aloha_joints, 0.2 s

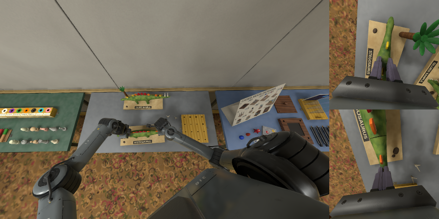R joints -8 2 -27 96 15 -86 132, 349 -97 135, 1 2 -100, 87 -50 0, 3. L joints 59 18 -100 63 -59 -17 13, 479 129 126, 1 0 -100, 87 -50 0, 18. Torso joints 708. Base. Camera 207 -31 996, 30 -20 -93, -56 -83 0
[1.038, 0.307, -1.753, 1.093, -1.024, -0.297, 0.233, 0.19, -0.141, 0.039, -0.467, 1.668, 0.255, -1.508, 2.301, 0.04, 0.708, 0.000, 0.000, 0.000]

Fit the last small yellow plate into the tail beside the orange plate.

[1.031, 0.301, -1.759, 1.084, -1.020, -0.301, 0.232, 0.18, -0.141, 0.040, -0.466, 1.664, 0.256, -1.512, 2.301, 0.00, 0.708, 0.000, 0.000, 0.000]
